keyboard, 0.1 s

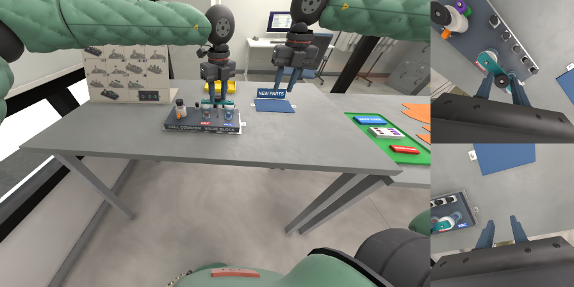R 232 204 488, 0 100 0, 100 0 -8, 34. L 9 250 507, 0 100 0, 86 0 50, 37. Camera 1227, 0 69 72, 100 0 0

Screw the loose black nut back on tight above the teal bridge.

L> q12
